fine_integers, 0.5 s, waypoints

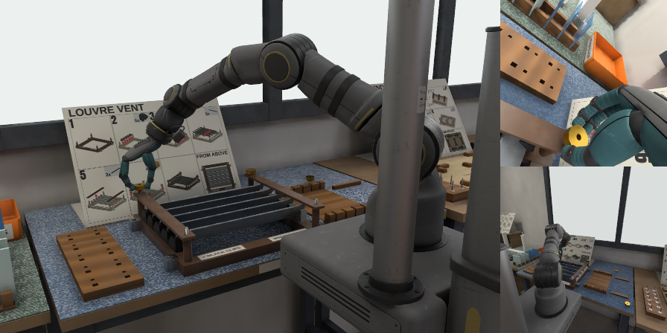R 558 317 98, 0 -1 -100, 35 94 -1, 21, tips 13 22 104, 20 55 105, 5 55 105. Base. Camera -466 625 421, 83 -49 -26, -51 -86 -1
55817,31696,9752,5590,30871,-128,2071,1323,2191,10410,1982,5542,10485,550,5501,10517,0,0,0

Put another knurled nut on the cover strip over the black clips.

55755,31749,9184,11533,29153,-92,603,1343,3090,10203,2001,5300,10469,541,5010,10327,-15,12,4
